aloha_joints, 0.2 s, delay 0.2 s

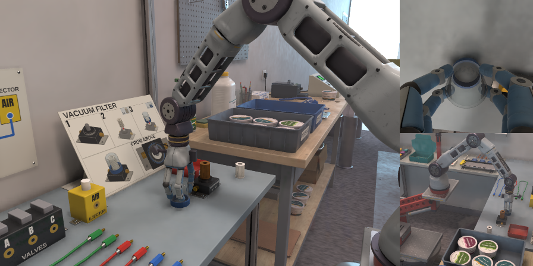R joints 9 42 97 0 40 69, 857 -96 38, 1 0 -100, 19 -98 0, 39, tips 19 -27 146, 18 28 145, -18 28 146, -18 -28 146. Torso joints 432. Camera 387 584 451, 49 -83 -27, -86 -50 -1
[0.164, 0.739, 1.691, 0.006, 0.706, 1.210, 0.31, 0.019, -0.027, 0.146, 0.018, 0.028, 0.145, -0.018, 0.028, 0.146, -0.018, -0.028, 0.146, 0.432]

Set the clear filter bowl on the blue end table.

[0.164, 0.743, 1.691, 0.006, 0.703, 1.210, 0.32, 0.019, -0.028, 0.146, 0.018, 0.029, 0.146, -0.018, 0.030, 0.146, -0.018, -0.029, 0.146, 0.431]
